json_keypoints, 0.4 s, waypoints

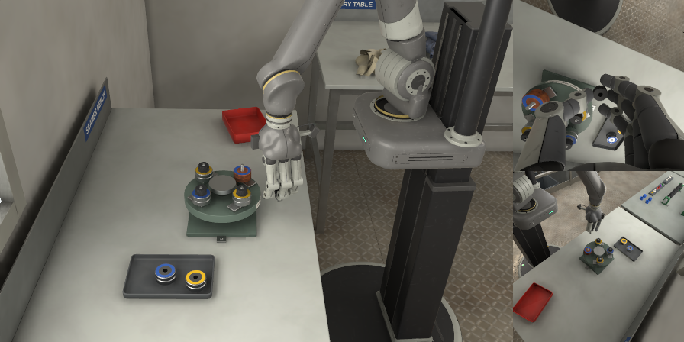R 405 212 149, -1 2 -100, -25 97 3, 22, tips 0 -21 176, 30 11 176, 0 24 180, -30 12 176. Camera 547 1301 949, -7 -82 -57, -100 7 2
{"arm": {"points": [406.2, 209.0, 268.9, 410.6, 191.8, 148.4, 400.3, 232.2, 149.5], "thumb": [0.0, -20.5, 175.7], "index": [30.3, 11.3, 175.6], "middle": [0.0, 24.5, 179.7], "ring": [-30.3, 11.9, 175.6]}}

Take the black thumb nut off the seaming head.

{"arm": {"points": [387.1, 236.3, 205.4, 383.9, 227.8, 85.0, 393.4, 252.8, 86.0], "thumb": [0.0, -13.5, 173.7], "index": [30.3, 13.4, 176.7], "middle": [0.0, 10.5, 175.1], "ring": [-30.3, 14.0, 176.8]}}
